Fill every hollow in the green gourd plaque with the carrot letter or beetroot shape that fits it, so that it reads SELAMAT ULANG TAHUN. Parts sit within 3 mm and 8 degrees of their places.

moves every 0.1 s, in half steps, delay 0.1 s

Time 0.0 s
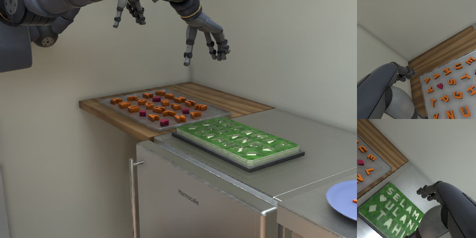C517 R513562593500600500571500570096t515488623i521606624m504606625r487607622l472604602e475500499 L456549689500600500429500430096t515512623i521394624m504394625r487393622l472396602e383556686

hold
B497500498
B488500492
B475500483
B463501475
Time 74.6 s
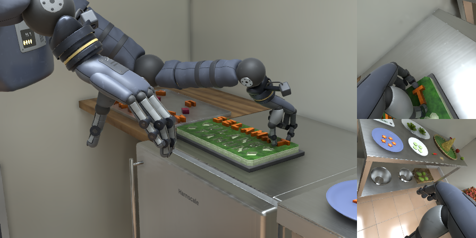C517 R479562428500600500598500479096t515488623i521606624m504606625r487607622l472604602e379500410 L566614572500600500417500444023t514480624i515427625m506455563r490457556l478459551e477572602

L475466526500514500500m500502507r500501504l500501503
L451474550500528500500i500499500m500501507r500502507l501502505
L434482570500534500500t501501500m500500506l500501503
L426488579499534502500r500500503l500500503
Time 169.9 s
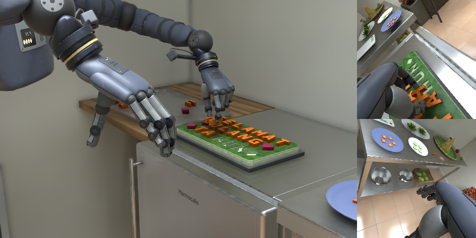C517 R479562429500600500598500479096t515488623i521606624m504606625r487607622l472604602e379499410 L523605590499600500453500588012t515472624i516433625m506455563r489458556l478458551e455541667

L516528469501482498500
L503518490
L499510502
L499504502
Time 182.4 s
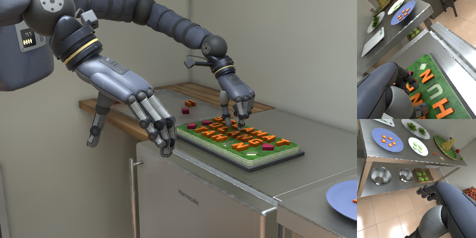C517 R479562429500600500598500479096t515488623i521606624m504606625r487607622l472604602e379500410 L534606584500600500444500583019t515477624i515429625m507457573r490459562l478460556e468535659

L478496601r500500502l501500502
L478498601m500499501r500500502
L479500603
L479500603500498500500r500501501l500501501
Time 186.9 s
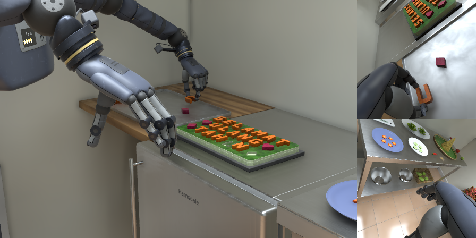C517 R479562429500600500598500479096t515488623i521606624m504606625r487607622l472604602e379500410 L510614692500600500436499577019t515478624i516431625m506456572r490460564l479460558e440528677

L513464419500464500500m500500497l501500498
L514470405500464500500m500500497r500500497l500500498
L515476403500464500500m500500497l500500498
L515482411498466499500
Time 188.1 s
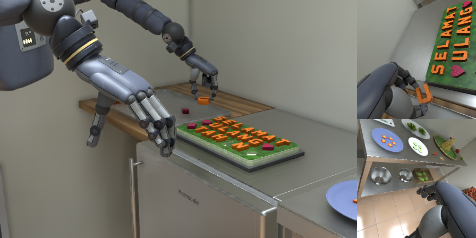C517 R479562429500600500598500479096t515488623i521606624m504606625r487607622l472604602e379500410 L518602642500600500402500520019t516477624i515431625m506455563r490458557l478458551e431517680

L517494408500464500500
L518496403500462500500
L518498403500462500500
L517500402500462500500
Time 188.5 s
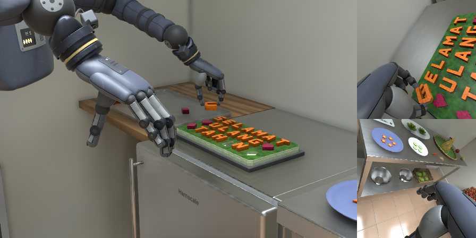C517 R479562429500600500598500479096t515488623i521606624m504606625r487607622l472604602e379500410 L522601622500600500400500493019t516477624i515431625m506455563r490457556l478458551e441528677

L517502402500462500500
L517504402501464498500
L517508402503464500500
L515512403502464501500
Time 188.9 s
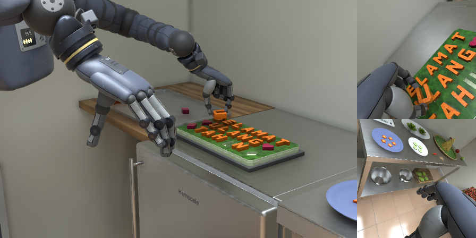C517 R479562429500600500598500479096t515488623i521606624m504606625r487607622l472604602e379500410 L527602601501600500406500466019t516477624i515431625m506455563r490457556l478458551e457546664

L514518402500464500500
L512524414500464500500
L510530432502468501500
L506528458502478501500
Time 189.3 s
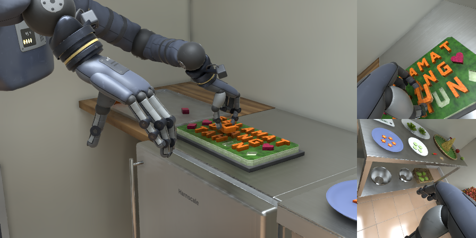C517 R479562428500600500598500479096t515488623i521606624m504606625r487607622l472604602e379500410 L530606581500600500418500442019t516477624i515431625m506455563r490457556l478458551e471560642

L503520481
L500510497
L499504502
hold
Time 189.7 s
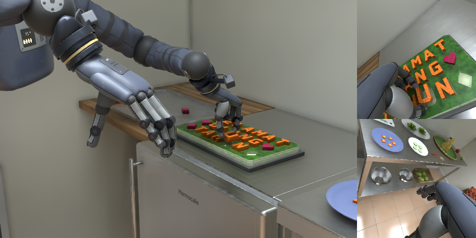C517 R479562429500600500598500479096t515488623i521606624m504606625r487607622l472604602e379500410 L531610577500600500423500437019t516477624i515431625m506455563r490457556l478458551e474564633

hold
L497506503489502491500
L495512506479502485500e474502544
L494512508480502486500
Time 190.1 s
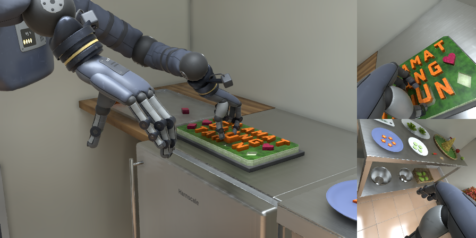C517 R479563428500600500598500479096t515488623i521606624m504606625r487607622l472604602e379500410 L530611577504600495422500438019t516477624i515431625m506455563r490457556l478458551e472564635

L496506505488502493500
L498502499495502496500
hold
L500502500500500500500
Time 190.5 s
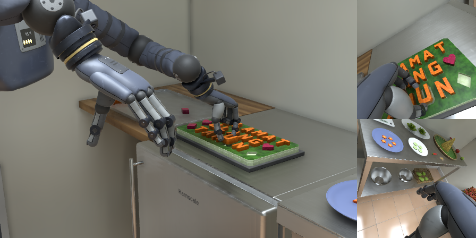C517 R479562429500600500598500479096t515488623i521606624m504606625r487607622l472604602e379500410 L530612578509599487421500438019t516477624i515431625m506455563r490457556l478458551e469564641

hold
hold
L500502500
L500506500
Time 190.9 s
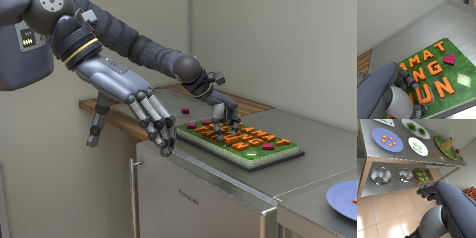C517 R479562429500600500598500479096t515488623i521606624m504606625r487607622l472604602e379500410 L530612578509599487421499438019t516477624i515431625m506455563r490457556l478458551e469564641

L500510500
L500512500
hold
hold
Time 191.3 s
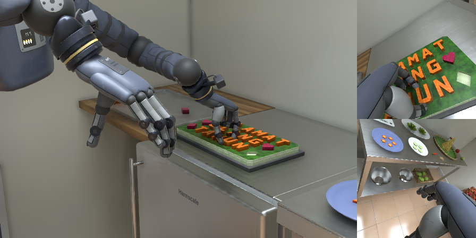C517 R479562428500600500598500479096t515488623i521606624m504606625r487607622l472604602e379500410 L530615578509599487421499438019t516477624i515431625m506455563r490457556l478458551e468565640

hold
L500502500t500492498i501508498
Lt500497500i500503500
Lt500501500i500499500
Lt500502500i500498500
L500498500t500503500i500497500
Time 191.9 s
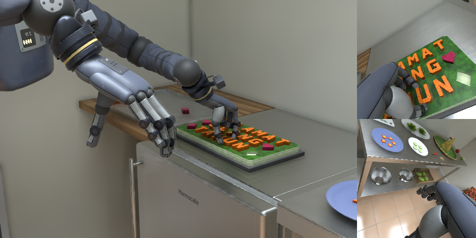C517 R479562428500600500598500479096t515488623i521606624m504606625r487607622l472604602e379500410 L530615578509599487421499438020t515478625i515430626m506455563r490457556l478458551e468565640

L500492500t500504500i500496500
L500478500
L499466504500498500500t500501500m500501505r500500503l501502504
L493464530502490501500m500501506r500501504l500501503
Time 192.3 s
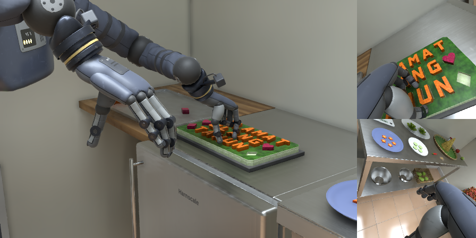C517 R479562429500600500598500479096t515488623i521606624m504606625r487607622l472604602e379500410 L530613578509599487421499438026t515482625i515426625m506455563r490457556l478458551e469565641

L483470561503480503500m500500507r500502507l501502506
L476480584503476503500m500500506r500501504e477476549
L473488598503476503500m500500505r500500504l500501502e470470558
L471492601505476504500r500500502l500500502e463470560
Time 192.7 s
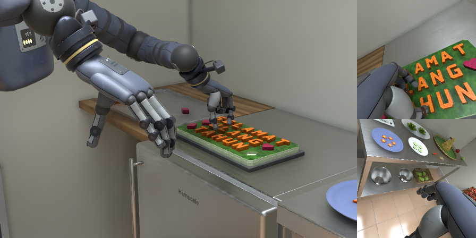C517 R479562428500600500598500479096t515488623i521606624m504606625r487607622l472604602e379500410 L527606589509599490429500429026t515482625i515425625m506456570r490459562l479460556e466561647

L471496601505474504500m500500502r500500502e461470556
L474498600503476505500r500500502l501501502e459464555
L474500600503476505500r500500502l500500502e458460553
L472500599502476504500r500501501
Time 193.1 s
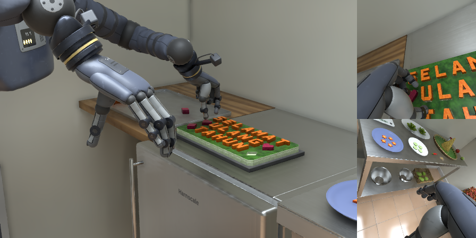C517 R479562428500600500598500479096t515488623i521606624m504606625r487607622l472604602e379500410 L520605611508600494444500417026t515482625i515425625m506456574r490459565l479461558e457554660

L472502602502476504500r500501501l500500501
L472504602503474505500
L472506602503474505500
L474508600502476504500
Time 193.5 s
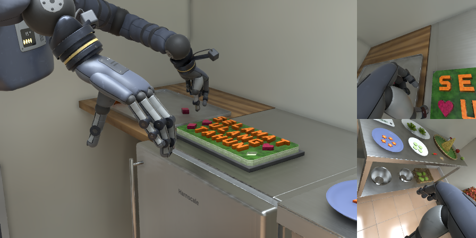C517 R479562429500600500598500479096t515488623i521606624m504606625r487607622l472604602e379500410 L514606633505600497460499408026t515482625i515425625m506456574r490460566l478461560e447544670

L474510600502476504500
L474512600502476504500
L473516598502476504500
L476522584502478504500
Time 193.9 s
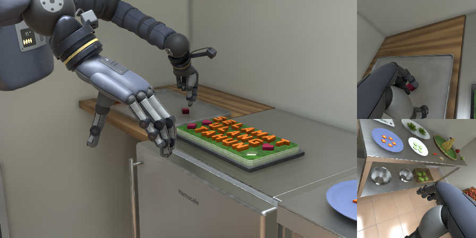C517 R479562429500600500598500479096t515488623i521606624m504606625r487607622l472604602e379500410 L507608655503600499477499403026t515482625i515425625m506456574r490460566l478461560e439532676

L480526567502480504500
L489522541500488503500
L497516516502496501500
hold
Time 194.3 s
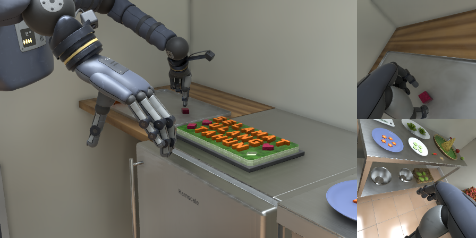C517 R479562429500600500598500479096t515488623i521606624m504606625r487607622l472604602e379500410 L503613670500600499491499400026t515482625i515425625m506456574r490460566l478461560e437528678

L498502499
L500500500500500500500
L500500500
Lt500495500i500504500
L500508500i500505500
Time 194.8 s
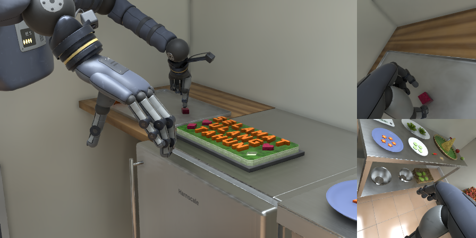C517 R479562429500600500598500479096t515488623i521606624m504606625r487607622l472604602e379500410 L503614670500600500491500400026t515481625i515425625m506456574r490460566l478461560e437529678

L498516499t500498500i500502500
L498518499t500495499i501505499r500500499l500500499
L500516500t500498500i500502500r499500500l501500500
L499514502t500496499i500504499r500500499l500500499
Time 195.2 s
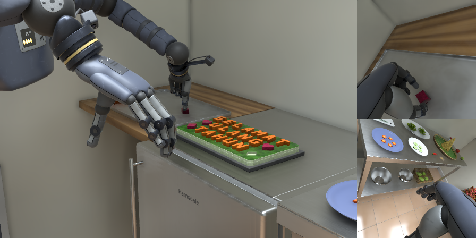C517 R479562429500600500598500479096t515488623i521606624m504606625r487607622l472604602e379500410 L503617670500600500491500400018t516476624i516430625m506456574r490460566l478461559e437530677

L500512500t500493499i500507499m500500498r500499498l500499498
L500506500t499501500i499500500m500500501r500500501l500500501
L500502500m500500501r500500501l500500501
hold
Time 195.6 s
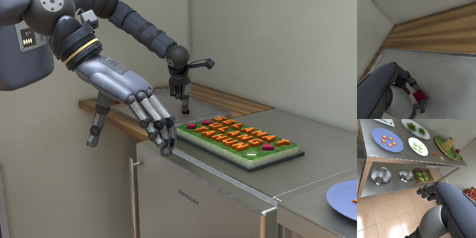C517 R479562429500600500598500479096t515488623i521606624m504606625r487607622l472604602e379500410 L503619670500600500491500400013t515473624i515433625m506456573r490460565l478461559e438532677

Li500498500
Lt500496500i500504500
L500500500
L500502500t500495500
Lt500496500i500505500
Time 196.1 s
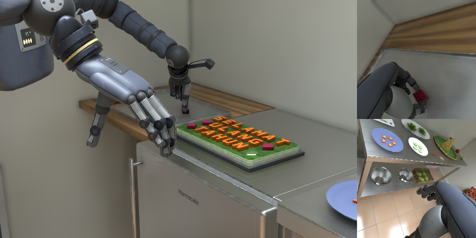C517 R479562429500600500598500479096t515488623i521606624m504606625r487607622l472604602e379500410 L503619670500600500491500400012t515472624i515434625m506456574r490460566l478461560e438532677

Lt500497500
Lt500501500i500501500
L499498502t501497499i501504499m500500499r500500499l501500499
L500486500t501492498i501508498m500500497r500500497l501500497
L501474498500502500500i501507498
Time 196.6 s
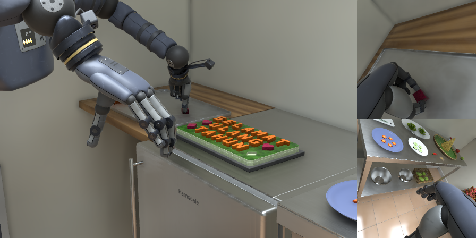C517 R479562429500600500598500479096t515488623i521606624m504606625r487607622l472604602e379500410 L503619670500600500491500400010t515471624i515436625m506456574r490460566l478461560e438532677

L505464488500516500500t500491498i501508498m500500497r500500497
L509462474500530500500m500500497r500500497l501500497
L517462449500536500500m500500497
L525466427500536500500m500500497r500500497
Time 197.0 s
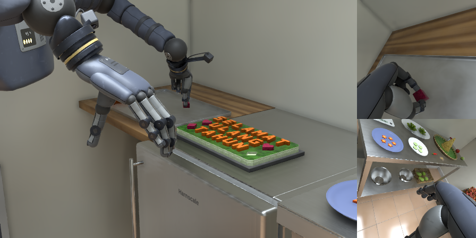C517 R479562429500600500598500479096t515488623i521606624m504606625r487607622l472604602e379500410 L504612668500600500480500402008t515470624i515437625m507456571r490460562l479461556e436527678

L529472415500536500500t501492498m500500497r500500497l500500498
L532478415500538500500
L531482413499538502500m500500497r500499497l500499498
L529486412498536499500e528536482
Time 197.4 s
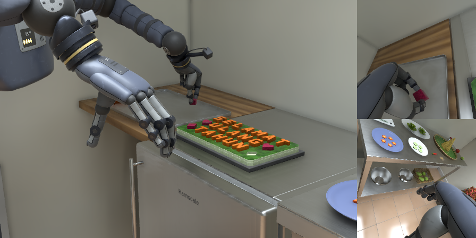C517 R479562428500600500598500479096t515488623i521606624m504606625r487607622l472604602e379500410 L510606651500600501454500411008t515470624i515437625m507456567r491460559l479461553e439532677

L531488413498536499500m500500497l500499499e531538479
L532488412500538500500e533538476
L530490411500538500500m500499498r499499499l500499499
L529492412500536500500
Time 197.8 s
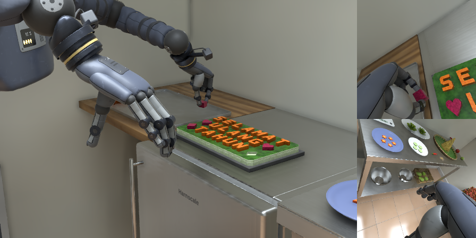C517 R479562429500600500598500479096t515488623i521606624m504606625r487607622l472604602e379500410 L517603632500600500431500428008t515470624i515437625m507456564r491459557l479460552e446540672

L529496412500536500500
L532494412498538499500r500498499l500499499
L532496412498538499500
L529498412500536500500
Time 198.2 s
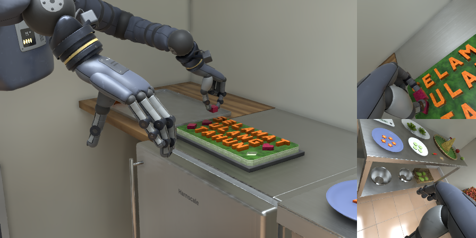C517 R479562429500600500598500479096t515488623i521606624m504606625r487607622l472604602e379500410 L524601612500600500414500450009t515470624i515437625m507455563r490458556l478459551e454549665

L529500412500536500500
L532500412498536499500e539518457
L530502411498536499500
L529502412498536499500
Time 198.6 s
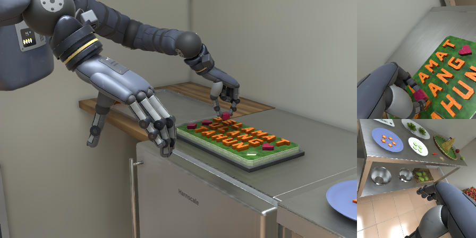C517 R479562429500600500598500479096t515488623i521606624m504606625r487607622l472604602e379500410 L531601593500600500403500475009t515470624i515437625m507455563r490457556l478458550e462554655

L529506412500538500500
L531508413500538500500
L531512413498536499500
L528518417498536499500
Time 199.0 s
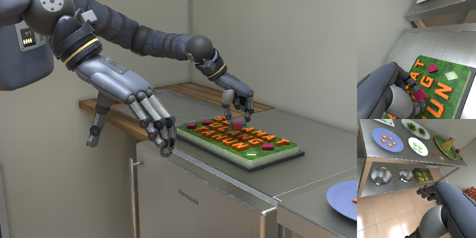C517 R479562429500600500598500479096t515488623i521606624m504606625r487607622l472604602e379500410 L538603574500600501400500503009t515470624i515437625m507455563r490457556l478458550e471558644

L523526428500534500500
L519530446498530499500
L510524469498518499500e510502482
L503516490
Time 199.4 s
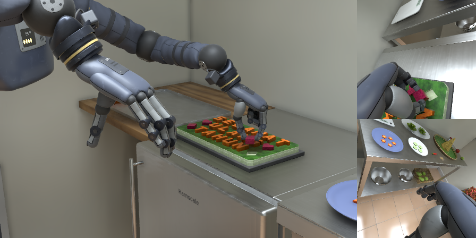C517 R479562428500600500598500479096t515488623i521606624m504606625r487607622l472604602e379500410 L544608559500600500404500528009t515470624i515437625m507455563r490457556l478458550e476560634

hold
hold
L499500502
hold
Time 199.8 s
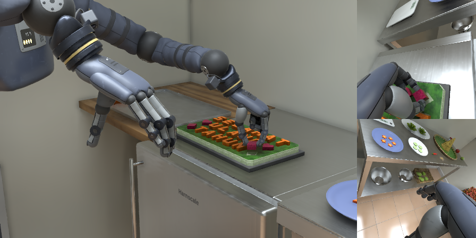C517 R479562429500600500598500479096t515488623i521606624m504606625r487607622l472604602e379500410 L544610557500600500405500531009t515470624i515437625m507455563r490457556l478458550e476561633

L500502500
L499512502
L497520500500498500500
L497520500
L498516499
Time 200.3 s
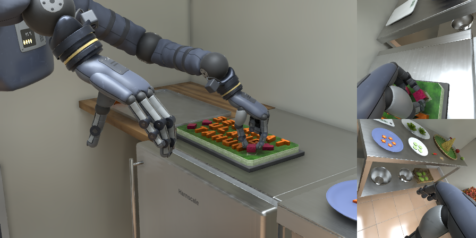C517 R479562429500600500598500479096t515488623i521606624m504606625r487607622l472604602e379500410 L544612557500600500405500530009t515470624i515437625m507455563r490457556l478458550e476562632

hold
L500502500
hold
Lt502492498
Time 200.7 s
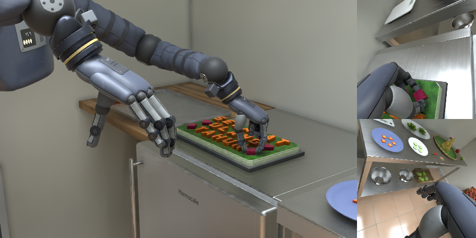C517 R479562428500600500598500479096t515488623i521606624m504606625r487607622l472604602e379500410 L544614557500600500405500530009t515470624i515437625m507455563r490457556l478458550e475563632

Lt502494499i501506499
L500500500t500498500i500502500
L500502500t499501500i500499500
Lt499502500i500498500
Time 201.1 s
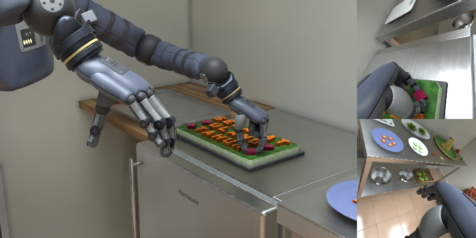C517 R479562429500600500598500479096t515488623i521606624m504606625r487607622l472604602e379500410 L544614557500600500405500530010t516471624i515437626m507455563r490457556l478458550e475563632

Lt500503500i500496500
L500498500
L500492500
L500478500i500497500m500500501r500501501l500500501
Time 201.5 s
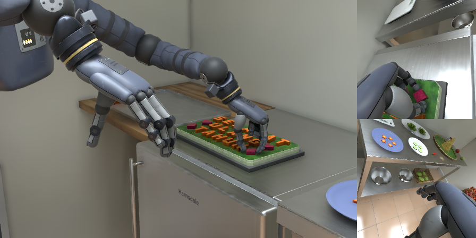C517 R479562429500600500598500479096t515488623i521606624m504606625r487607622l472604602e379500410 L544614557500600500405500530014t515473625i515433626m507455563r490457556l478458550e475563632

L502464501i500499500m500501505r500502504l500502504
L499454507500508500500m500501506r500501504l501503504
L496450520500516500500t500501500m500500506r500501507l500501503
L493444546500520500500m500500503r500501505l501502503
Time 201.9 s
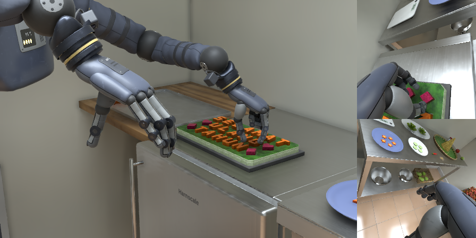C517 R479562428500600500598500479096t515488623i521606624m504606625r487607622l472604602e379500410 L544606558500600500406500533015t515474624i515432626m507456568r490459559l478460554e476560634

L491442570500520500500m500500502r500500504l501502503
L485450587499518502500m499500502r500500502l501501503
L484460594499518502500r500500502e462452580
L485470597500520500500m500500502
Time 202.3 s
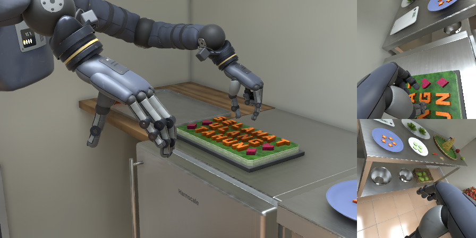C517 R479562429500600500598500479096t515488623i521606624m504606625r487607622l472604602e379500410 L541595574501600500411501546015t515474624i515432626m506456571r490459564l479462557e472552647

L486476598500520500500m500500502l500500501
L485480599500520503500m500500502l500500501
L484484601500520503500m500500502
L484488601500518500500l500499501
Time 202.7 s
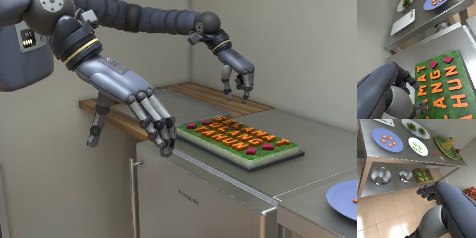C517 R479562428500600500598500479096t515488623i521606624m504606625r487607622l472604602e379500410 L537590595500600500420500559015t515474624i515432626m506456573r490459566l479462559e461542663

L485488599500518500500
L487492588500518500500
L489494572500516500500
L493498546502510501500
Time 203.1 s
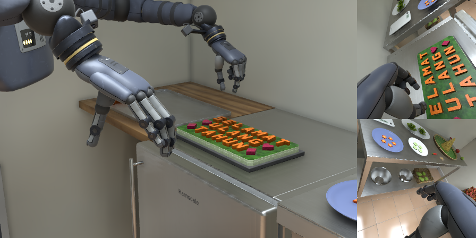C517 R479562429500600500598500479096t515488623i521606624m504606625r487607622l472604602e379500410 L534588615501600500428501569015t515474624i515432626m506456574r490459566l479461559e450534672

L496500523
L498502509
L500500503499500502500
hold
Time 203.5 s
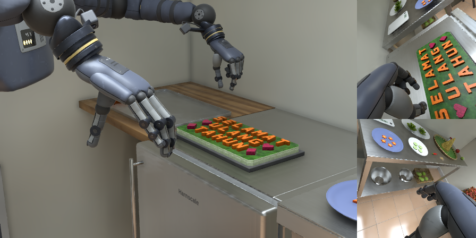C517 R479562429500600500598500479096t515488623i521606624m504606625r487607622l472604602e379500410 L533588620500600500430500571015t515474624i515432626m506456574r490459566l479461559e447532674

hold
hold
hold
hold
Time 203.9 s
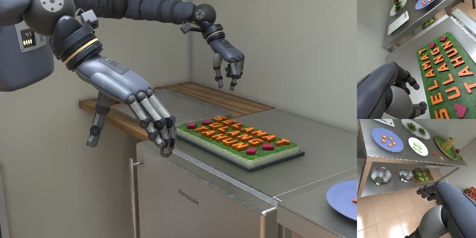C517 R479562429500600500598500479096t515488623i521606624m504606625r487607622l472604602e379500410 L533587620500600500430500571015t515474624i515432626m506456574r490459566l479461559e447532673

hold
hold
hold
hold
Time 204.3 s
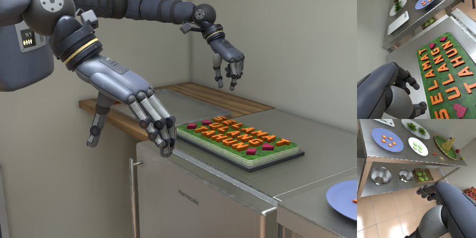C517 R479562429500600500598500479096t515488623i521606624m504606625r487607622l472604602e379500410 L533587620500600500430500572015t515474624i515432626m506456574r490459566l479461559e447532673

done
